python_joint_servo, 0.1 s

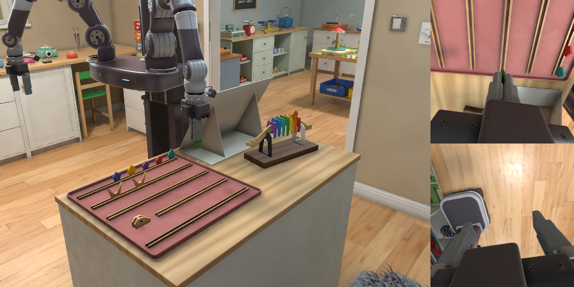R joints 43 22 28 103 0 27 -43, 323 -432 198, 0 0 -100, 0 -100 0, 94. L joints 61 22 39 95 2 24 -75, 236 498 165, 1 -1 -100, -21 -98 1, 5. Torso joints 782. Base. Camera 1178 1270 650, -74 -54 -39, -59 81 0
right.servo_j([0.750, 0.391, 0.486, 1.795, 0.001, 0.471, -0.751])
right.gripper.move(0.094)
left.servo_j([1.062, 0.375, 0.678, 1.664, 0.027, 0.427, -1.303])
left.gripper.move(0.005)
torso.move(0.782)
base.move(0.000, 0.000, 0.000)

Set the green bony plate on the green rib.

right.servo_j([0.750, 0.390, 0.487, 1.796, 0.000, 0.470, -0.750])
left.servo_j([1.208, 0.360, 0.662, 1.667, 0.010, 0.457, -1.450])
left.gripper.move(0.000)
